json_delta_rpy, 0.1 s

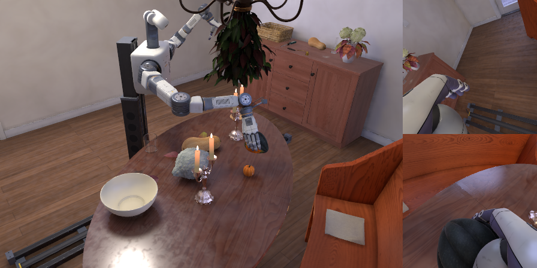R 705 -433 106, 29 16 -94, 14 -98 -13, 96, tips 15 -12 123, 21 111 122, 3 113 123, -13 108 121, -28 102 104. L 389 489 364, 0 0 -100, -100 0 0, 96, tips 15 12 123, 21 -106 124, 4 -106 125, -13 -107 122, -28 -104 102. Base. Camera 638 -1903 1045, -13 84 -53, 99 15 0

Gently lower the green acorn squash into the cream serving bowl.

{"right": {"position": {"x": -18.6, "y": -10.8, "z": 9.7}, "rotation": {"roll": -0.1, "pitch": -0.1, "yaw": -0.3}, "grip": 0.97}}
